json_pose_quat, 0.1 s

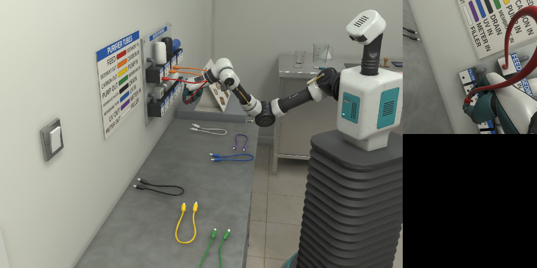R 555 -506 1075, 16 -45 -88, 97 -9 22, 2, tips 16 35 123, 16 59 124, 7 45 63, -10 42 56, -22 42 51. Base. Camera 1261 1073 1668, -40 -82 -40, -90 44 0
{"arm": {"position": [0.555, -0.506, 1.075], "rotation": [0.229, 0.734, 0.634, -0.088], "gripper": 0.002, "thumb": [0.016, 0.035, 0.123], "index": [0.016, 0.059, 0.124], "middle": [0.007, 0.045, 0.063], "ring": [-0.010, 0.042, 0.056], "little": [-0.022, 0.042, 0.051]}, "base": [0.000, 0.000, 0.000]}

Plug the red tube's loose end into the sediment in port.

{"arm": {"position": [0.562, -0.509, 1.114], "rotation": [0.277, 0.641, 0.704, -0.133], "gripper": 0.000, "thumb": [0.020, 0.068, 0.106], "index": [0.023, 0.026, 0.106], "ring": [-0.011, 0.042, 0.057], "little": [-0.021, 0.042, 0.051]}}
